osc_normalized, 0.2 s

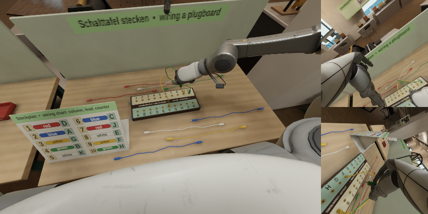R 515 -188 1034, 47 0 -88, 0 100 0, 0, tips 18 40 122, 19 62 123, 7 48 68, -11 47 61. L 553 -106 1361, 0 0 -100, -100 0 0, 73, tips 9 10 133, 16 -112 134, 6 -47 80, -11 -44 71. Base. Head -10 59. Camera 123 -14 1497, 50 -9 -86, -18 -98 0

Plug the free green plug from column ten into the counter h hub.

[0.064, -0.095, -0.087, 0.020, -0.328, 0.121, 1.00, 0.000, 0.000, 0.000, 0.000, 0.000, 0.000, 0.000, 0.000, 0.000, 0.000, 0.000, 0.000, 0.000, -0.003, 0.000, 0.000, 0.000, 0.000, -0.42, 0.000, 0.000, 0.000, 0.000, 0.000, 0.000, 0.000, 0.000, 0.000, 0.000, 0.000, 0.000, 0.000, 0.000, 0.000, 0.000, 0.000]
